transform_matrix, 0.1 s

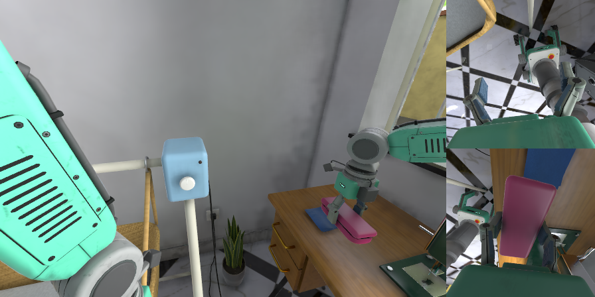R 517 -337 873, -1 0 -100, 12 -99 -1, 59. L 269 140 833, 0 0 -100, 0 -100 0, 116. Base. Head 0 24. Camera 135 -3 1256, 91 0 -41, 0 -100 0
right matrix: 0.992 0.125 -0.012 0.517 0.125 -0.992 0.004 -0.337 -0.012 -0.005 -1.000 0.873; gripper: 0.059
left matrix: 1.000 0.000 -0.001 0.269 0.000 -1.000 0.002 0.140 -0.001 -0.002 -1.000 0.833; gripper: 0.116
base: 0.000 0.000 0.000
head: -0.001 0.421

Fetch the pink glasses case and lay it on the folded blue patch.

right matrix: 0.986 0.168 0.004 0.571 0.168 -0.986 -0.004 -0.349 0.003 0.005 -1.000 0.864; gripper: 0.053
left matrix: 1.000 0.000 -0.002 0.269 0.000 -1.000 0.001 0.141 -0.002 -0.001 -1.000 0.833
